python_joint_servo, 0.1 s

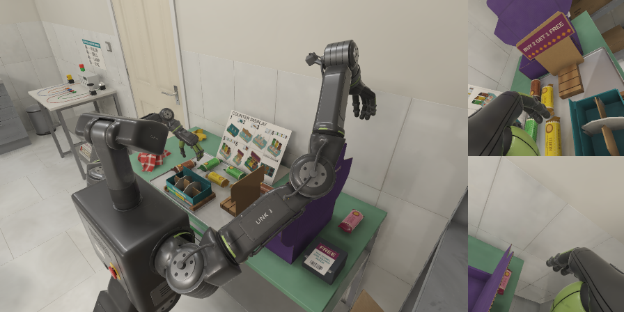R joints 121 23 -66 43 -116 102 -155, 600 -259 1382, 0 0 -100, 98 -19 0, 96, tips 15 -12 123, 21 106 124, 4 106 125, -13 107 122, -28 104 102. L joints 74 70 -67 77 117 -76 -66, 495 393 1024, 7 -3 -100, -37 93 -5, 66, tips 15 -6 124, 23 -87 126, 6 -87 125, -10 -40 64, -21 -39 57. Torso joints 453. Base. Camera -154 -540 1732, 60 60 -54, 69 -72 -2
right.servo_j([2.111, 0.396, -1.158, 0.752, -2.022, 1.785, -2.703])
right.gripper.move(0.096)
right.move_thumb(0.015, -0.012, 0.123)
right.move_index(0.021, 0.106, 0.124)
right.move_middle(0.004, 0.106, 0.125)
right.move_ring(-0.013, 0.107, 0.122)
right.move_little(-0.028, 0.104, 0.102)
left.servo_j([1.289, 1.220, -1.161, 1.350, 2.049, -1.327, -1.146])
left.gripper.move(0.066)
left.move_thumb(0.015, -0.006, 0.124)
left.move_index(0.023, -0.087, 0.126)
left.move_middle(0.006, -0.087, 0.125)
left.move_ring(-0.010, -0.040, 0.064)
left.move_little(-0.021, -0.039, 0.057)
torso.move(0.453)
base.move(0.000, 0.000, 0.000)

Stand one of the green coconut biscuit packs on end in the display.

right.servo_j([2.111, 0.395, -1.159, 0.751, -2.023, 1.784, -2.703])
left.servo_j([1.327, 1.204, -1.167, 1.438, 1.893, -1.151, -0.835])
left.move_middle(0.006, -0.088, 0.125)
left.move_ring(-0.010, -0.040, 0.066)
left.move_little(-0.021, -0.039, 0.059)
